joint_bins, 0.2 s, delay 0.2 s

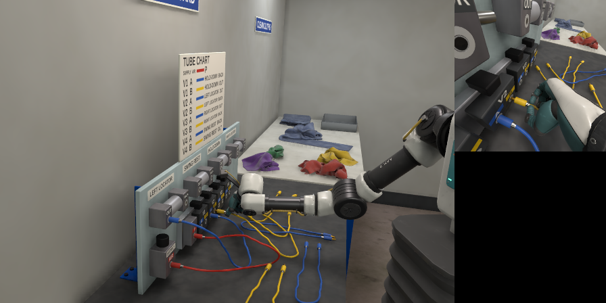R joints 26 27 56 -19 -67 115, 514 -602 892, 46 -15 -88, -32 -95 0, 0, tips 17 40 107, 19 57 108, 6 44 71, -10 41 63, -21 39 57. Torso joints 425. Base. Camera 633 764 1510, -8 -96 -26, -100 7 3

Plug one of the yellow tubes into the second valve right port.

132 127 123 127 129 127 0 128 128 128 128 128 128 128 128 128 128 128 128 128 128 128 128 128 128 128
